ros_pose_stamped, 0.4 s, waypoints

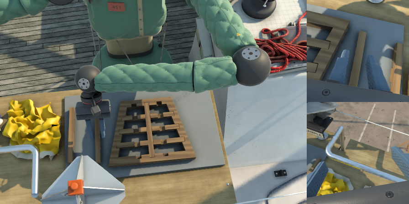R 622 -480 347, 81 19 -56, 42 -86 31, 110. L 652 -164 90, 63 -2 -78, -3 -100 0, 30. Camera 1072 -35 1212, -42 7 -91, 13 99 1
right_pose: {position: {x: 0.6220, y: -0.4801, z: 0.3470}, orientation: {x: 0.842, y: 0.265, z: 0.468, w: 0.034}}
right_gripper: {position: 0.1100}
left_pose: {position: {x: 0.6519, y: -0.1642, z: 0.0903}, orientation: {x: 0.942, y: -0.017, z: 0.335, w: 0.004}}
left_gripper: {position: 0.0299}

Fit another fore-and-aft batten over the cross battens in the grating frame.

right_pose: {position: {x: 0.6218, y: -0.4799, z: 0.3473}, orientation: {x: 0.842, y: 0.265, z: 0.468, w: 0.033}}
left_pose: {position: {x: 0.6516, y: -0.1705, z: 0.0342}, orientation: {x: 0.941, y: -0.018, z: 0.338, w: 0.005}}
